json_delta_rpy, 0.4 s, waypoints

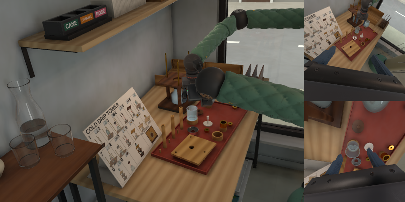R 831 -8 156, 0 -1 -100, -99 -16 1, 74. L 760 486 431, 17 -75 -64, -97 -22 0, 110. Camera 710 1385 927, 21 -85 -49, -98 -20 -9

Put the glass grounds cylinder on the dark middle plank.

{"right": {"position": {"x": 7.5, "y": 12.5, "z": -21.2}, "rotation": {"roll": 0.9, "pitch": -0.1, "yaw": 5.2}}, "left": {"position": {"x": -0.1, "y": -0.3, "z": 0.4}}}
